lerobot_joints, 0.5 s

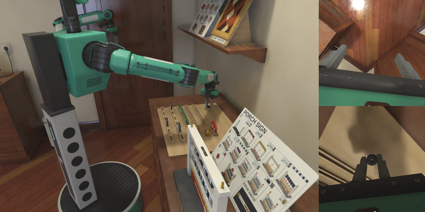R joints 69 37 -87 55 -99 73 5, 725 -374 50, 0 -1 -100, 26 -96 1, 23. L joints 128 70 -111 115 108 -99 44, 477 377 433, 0 0 -100, 0 100 0, 110. Torso joints 670. Base. Camera -369 -1130 705, 58 68 -44, 74 -67 -5
{"right_j1.pos": 69.4, "right_j2.pos": 36.6, "right_j3.pos": -87.3, "right_j4.pos": 55.4, "right_j5.pos": -98.9, "right_j6.pos": 72.7, "right_j7.pos": 4.5, "right_grip.pos": 21, "left_j1.pos": 128.4, "left_j2.pos": 69.5, "left_j3.pos": -110.7, "left_j4.pos": 115.0, "left_j5.pos": 108.2, "left_j6.pos": -98.5, "left_j7.pos": 44.4, "left_grip.pos": 100, "t1.pos": 669.7, "forward.pos": 0.0, "left.pos": 0.0, "turn_left.pos": 0.0}

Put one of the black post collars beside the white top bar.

{"right_j1.pos": 69.9, "right_j2.pos": 56.5, "right_j3.pos": -87.7, "right_j4.pos": 79.4, "right_j5.pos": -98.5, "right_j6.pos": 73.7, "right_j7.pos": 9.2, "right_grip.pos": 0, "left_j1.pos": 128.2, "left_j2.pos": 69.5, "left_j3.pos": -110.8, "left_j4.pos": 115.0, "left_j5.pos": 108.0, "left_j6.pos": -98.3, "left_j7.pos": 44.4, "left_grip.pos": 100, "t1.pos": 671.6, "forward.pos": 0.0, "left.pos": 0.0, "turn_left.pos": 0.0}
